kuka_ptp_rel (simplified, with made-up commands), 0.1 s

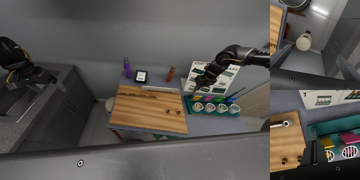R joints 102 60 -125 92 -65 5 -51, 486 -505 157, 0 0 -100, -13 -99 0, 8. L joints 136 56 -130 125 -76 19 150, 413 396 338, 0 0 -100, 4 100 0, 110. Torso joints 883. Base. Camera 120 -4 708, 57 -4 -82, -8 -100 0

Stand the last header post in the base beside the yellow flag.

R: PTP_REL {A1 -0.12, A2 0.02, A3 0.03, A4 0.20, A5 0.10, A6 -0.19, A7 0.17}
R: GRIP(0.5)
L: PTP_REL {A1 0.07, A2 0.13, A3 -0.03, A4 0.07, A5 -0.04, A6 -0.02, A7 -0.05}
